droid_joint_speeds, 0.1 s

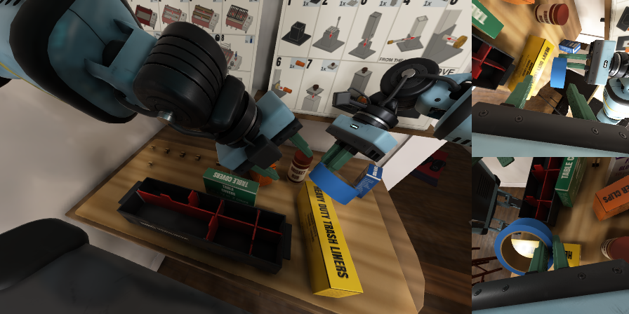R joints 133 32 -101 83 -40 86 -64, 487 -96 202, -43 42 -80, 87 44 -23, 10. L joints 150 37 -99 130 -92 45 133, 412 -6 275, 35 -61 -71, 35 -62 71, 60. Torso joints 390. Base. Camera 199 25 477, 68 22 -70, 30 -95 0

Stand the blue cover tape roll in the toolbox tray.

[-0.16, 0.13, 0.08, 0.17, 0.20, -0.59, 0.51, 1.00, 0.00, 0.00, 0.00, -0.01, 0.00, 0.00, -0.01, 0.45, 0.000, 0.000, 0.000, 0.00]
